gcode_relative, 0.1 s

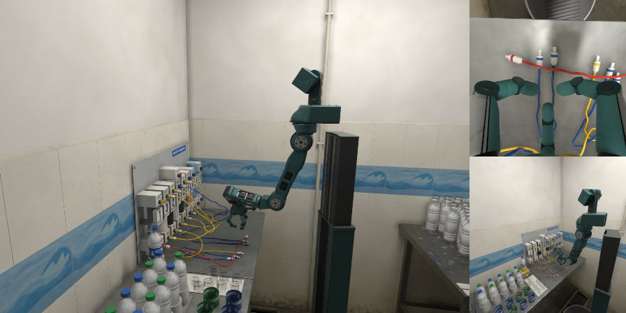R 369 -185 101, -6 3 -100, 66 75 -2, 30, tips 0 -23 136, 20 12 136, -21 12 136. Base. Camera 489 1416 849, -5 -98 -20, -100 5 1

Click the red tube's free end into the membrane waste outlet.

G91 G1 X-3.5 Y-10.4 Z3.7 A0.5 B-0.3 C-1.5 S30.5
